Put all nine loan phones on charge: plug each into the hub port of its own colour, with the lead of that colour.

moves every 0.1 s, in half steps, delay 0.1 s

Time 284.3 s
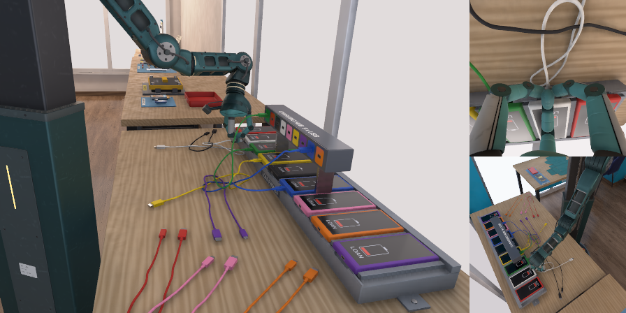C521 R513589529513599507535489593009t500487638i514508640m507496628e456517508

Ri485490489
R507498502t500513489i483489487m501500500
R507500502t500515488i481488484m502499498
Rt500516487i479487482m504498497
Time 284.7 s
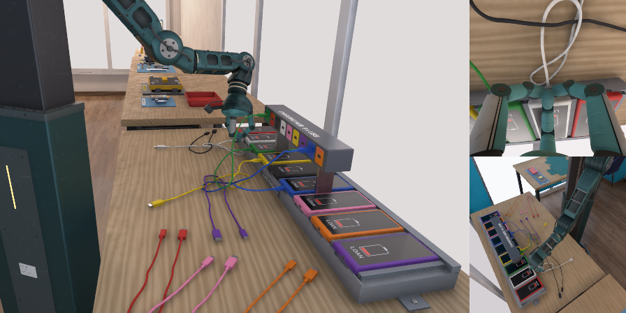C521 R513589529513599507536489593009t500487638i514508640m508496627e457516509

Rt500518485i477486479m504497495
Rt500519484i475484477m505497495
Rt500520483i474484476m504498496
Ri474484475m502499498
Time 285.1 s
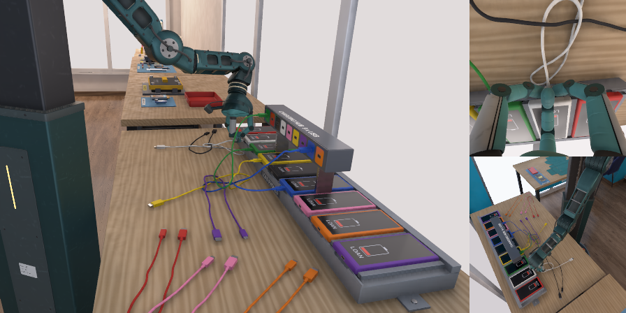C521 R513589529513599507536489593013t500487638i514508640m513493622e457516509

Ri474484475m501500500
hold
hold
hold
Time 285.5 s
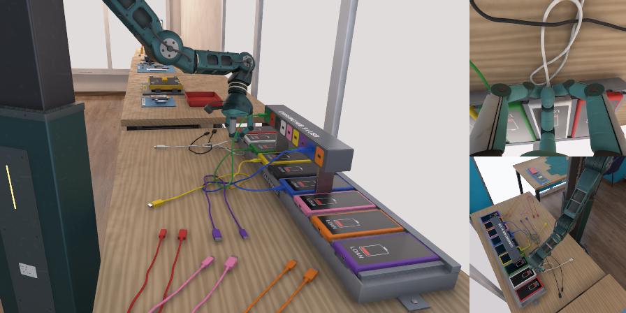C521 R513589529513599507536489593013t500487638i514508641m513492622e457516509

hold
hold
hold
hold
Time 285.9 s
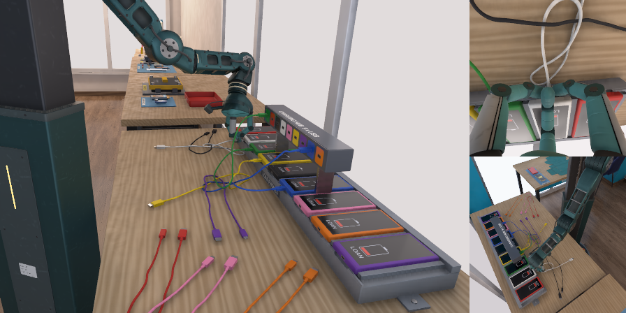C521 R513589529513599507536489593013t500488638i514508641m513492622e457516509

hold
hold
hold
hold
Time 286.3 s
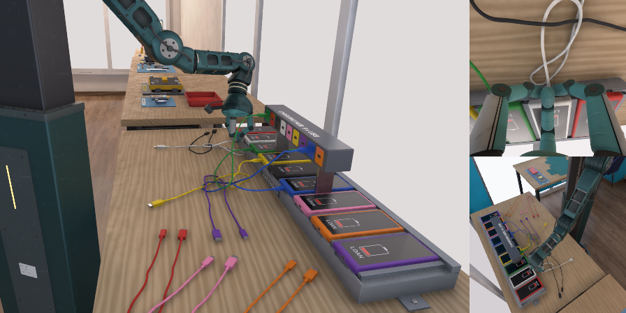C521 R513589529513599507536489593013t500488638i514508641m513492622e457516509

hold
R501498502t500519484i473484474
R496498499
R494498500
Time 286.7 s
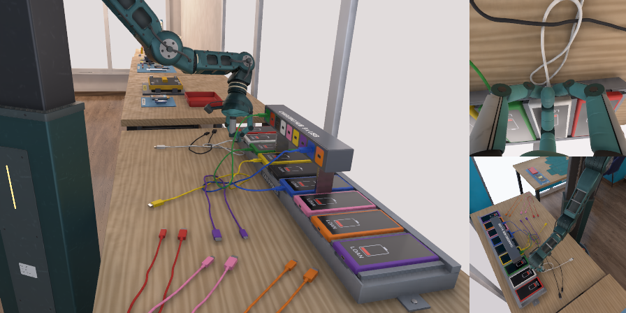C521 R513588529513599507536489593013t500488638i515508641m513492622e456517508

R496498499t500515488i477486479m497502504
R501498502t500511491i481488484m493504507
R504500501t500510493i484489487m492505508
R507500502i484489487
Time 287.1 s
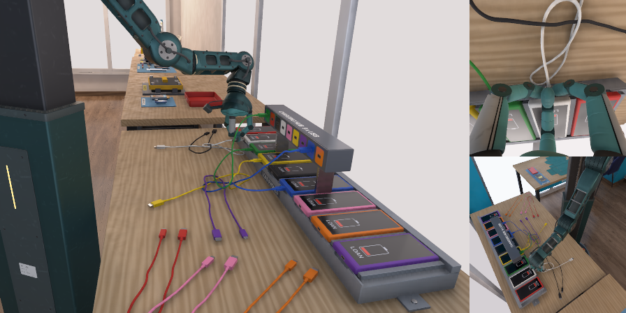C521 R513588529513599507536489593010t500488638i514508641m509495627e456517509

R509500501t500510492i484490487m496502503
Rt500511491i483489486m498501502
Rt500513490i481488484m500500499
Rt500514489i479487481m502499499
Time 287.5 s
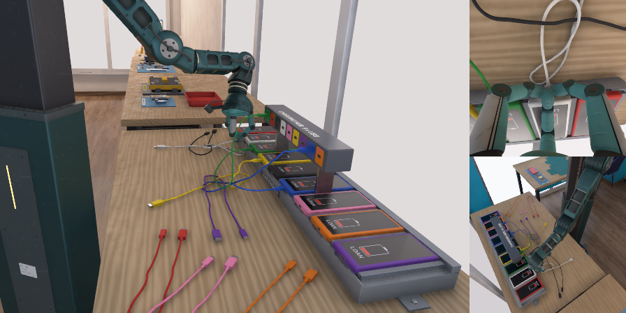C521 R514588529513599507536489593009t500488638i514508641m508495627e457516509

Rt500516487i477486478m503498497
R503498501t500517486i475485476m504498496
R491498499502500495500t500516487i476485477m502499498
R477500495502500493500t500514490i477486479m500500501
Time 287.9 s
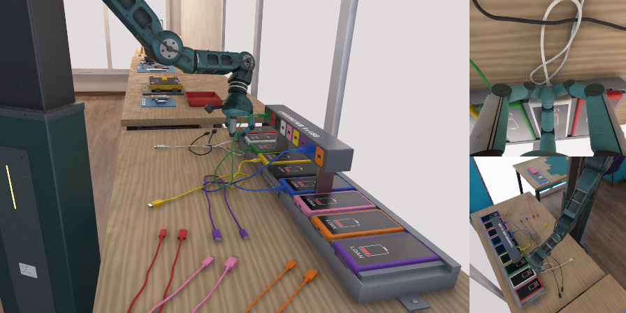C521 R513588529514599507536488593009t500491634i514508642m511493622e455518508

R466506482502504493500t500509495i479488481m497502506
R464510470502508493500t500505498i484491486m493504509
R468516456504512494500t500503499i487493488m491505510
R473520452504516499500m491505510
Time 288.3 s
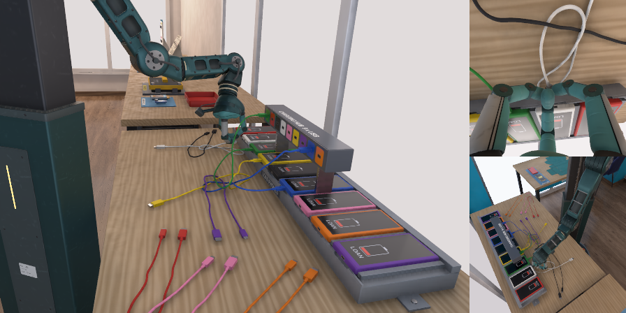C521 R507590523520598508540484591008t500491635i514508642m510494624e445525502

R477524453504516501500
R480526460504514501500i487493489
R488524477502508499500
R495520491
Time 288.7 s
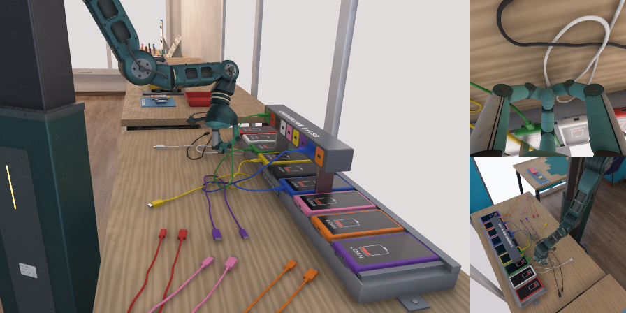C521 R503595515520597509548482586008t500490636i514508642m509495624e440529496

R497514499
hold
hold
Rt500505496i485492487m494504507
